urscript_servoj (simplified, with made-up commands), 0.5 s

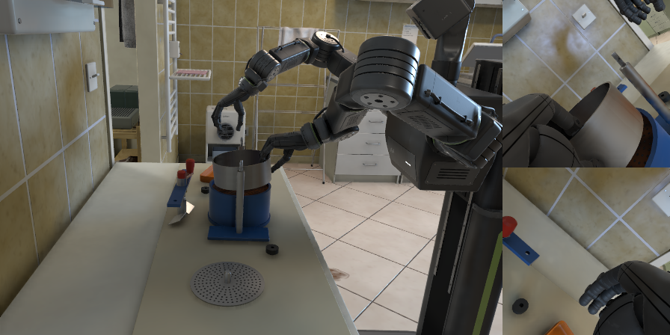R joints 126 41 -121 103 81 -59 65, 577 -166 1000, 0 0 -100, 100 0 0, 42, tips 12 12 105, 18 66 105, 3 66 106, -11 67 103, -24 69 92. L joints 122 31 -122 138 34 -74 114, 468 48 955, 39 -7 -92, -90 16 -40, 1, tips 14 -28 104, 17 -42 104, 3 -41 104, -11 -43 102, -23 -57 92. Torso joints 625. Base. Camera 538 997 1275, -3 -95 -32, -100 1 4
right: servoj([2.2033, 0.7134, -2.1102, 1.8042, 1.4134, -1.0378, 1.1396])
right: rq_move(123)
right: set_thumb([0.012, 0.012, 0.105])
right: set_index([0.018, 0.066, 0.105])
right: set_middle([0.003, 0.066, 0.106])
right: set_ring([-0.011, 0.067, 0.103])
right: set_little([-0.024, 0.069, 0.092])
left: servoj([2.1250, 0.5387, -2.1282, 2.4058, 0.5991, -1.2896, 1.9970])
left: rq_move(252)
left: set_thumb([0.014, -0.028, 0.104])
left: set_index([0.017, -0.042, 0.104])
left: set_middle([0.003, -0.041, 0.104])
left: set_ring([-0.011, -0.043, 0.102])
left: set_little([-0.023, -0.057, 0.092])
set_torso([0.625])
set_base([0.000, 0.000, 0.0000])

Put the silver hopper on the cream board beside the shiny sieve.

right: servoj([2.2022, 0.7130, -2.1110, 1.8049, 1.4115, -1.0369, 1.1416])
right: rq_move(122)
right: set_index([0.018, 0.067, 0.105])
right: set_little([-0.023, 0.069, 0.092])
left: servoj([2.4245, 0.6526, -1.9567, 2.3321, 1.0542, -1.1836, 1.6964])
left: rq_move(255)
left: set_thumb([0.014, -0.046, 0.098])
left: set_index([0.017, -0.035, 0.101])
left: set_middle([0.003, -0.040, 0.103])
left: set_ring([-0.010, -0.040, 0.100])
set_base([0.000, 0.000, -0.0003])
